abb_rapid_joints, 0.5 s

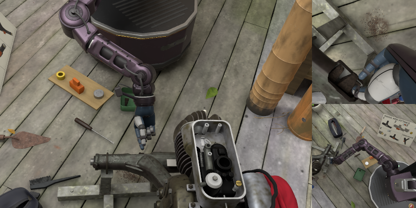R joints 48 59 -63 84 33 -57 -112, 583 -432 221, 84 -50 -21, -18 11 -98, 7, tips 12 25 104, 13 52 106, 6 37 62, -8 34 55, -18 33 50. Torso joints 16. Base. Camera 961 -812 1041, -44 47 -76, 63 77 11
MoveAbsJ [48.5,59.0,-62.8,84.1,32.8,-57.5,-112.4], vmax, fine, tool0;
g_MoveTo 6.5;
Set_thumb [12.2,25.2,104.0];
Set_index [12.9,51.7,105.6];
Set_middle [5.5,37.0,61.9];
Set_ring [-8.3,33.6,55.1];
Set_little [-18.0,32.6,50.0];
Set_torso [15.9];
Set_base [0.0,0.0,0.0];

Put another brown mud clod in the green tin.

MoveAbsJ [48.7,56.9,-63.2,79.1,34.7,-55.3,-115.1], vmax, fine, tool0;
g_MoveTo 7.0;
Set_thumb [12.1,25.2,104.0];
Set_index [12.8,53.3,105.6];
Set_middle [4.7,37.2,61.6];
Set_ring [-8.3,33.7,54.6];
Set_little [-17.7,32.6,49.9];
Set_base [0.0,0.1,0.0];
